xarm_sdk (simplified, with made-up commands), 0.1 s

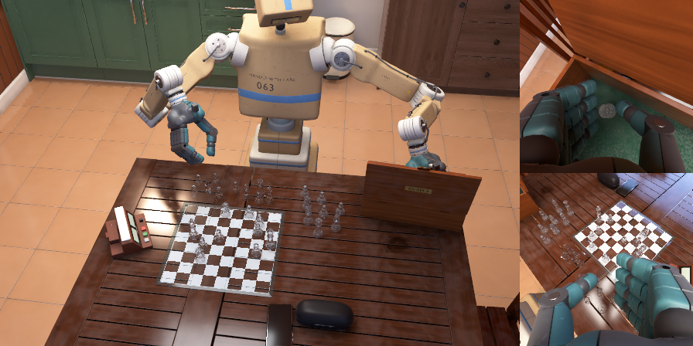R 577 -199 205, 43 44 -79, 70 -71 -1, 33, tips 0 -31 181, 43 28 184, 14 28 184, -14 28 184, -43 28 184. L 568 581 55, 45 37 -81, 43 -89 -18, 33, tips 0 31 180, 43 -28 183, 14 -28 183, -14 -28 183, -43 -28 183. Camera 1947 221 1353, -74 -12 -66, -14 99 -2
right.set_servo_cartesian([576.5, -199.5, 204.7, -179.4, -37.9, 44.4])
right.set_gripper_position(181)
right.move_thumb(0.0, -30.9, 180.8)
right.move_index(42.7, 28.2, 183.9)
right.move_middle(14.2, 28.2, 183.9)
right.move_ring(-14.2, 28.2, 183.9)
right.move_little(-42.7, 28.2, 183.9)
left.set_servo_cartesian([568.5, 580.7, 54.8, -167.8, -33.7, 18.8])
left.set_gripper_position(182)
left.move_thumb(0.0, 31.1, 180.4)
left.move_index(42.7, -28.1, 183.2)
left.move_middle(14.2, -28.1, 183.2)
left.move_ring(-14.2, -28.1, 183.2)
left.move_little(-42.7, -28.1, 183.2)

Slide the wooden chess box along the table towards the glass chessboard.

right.set_servo_cartesian([576.5, -199.4, 204.8, -179.4, -37.9, 44.4])
right.set_gripper_position(180)
right.move_thumb(0.0, -30.6, 180.8)
right.move_index(42.7, 28.3, 183.9)
right.move_middle(14.2, 28.3, 183.9)
right.move_ring(-14.2, 28.3, 183.9)
right.move_little(-42.7, 28.3, 183.9)
left.set_servo_cartesian([568.2, 580.6, 64.2, -167.8, -33.7, 18.8])
left.set_gripper_position(181)
left.move_thumb(0.0, 31.3, 180.5)
left.move_index(42.7, -28.2, 183.1)
left.move_middle(14.2, -28.2, 183.1)
left.move_ring(-14.2, -28.0, 184.0)
left.move_little(-42.7, -28.2, 183.1)
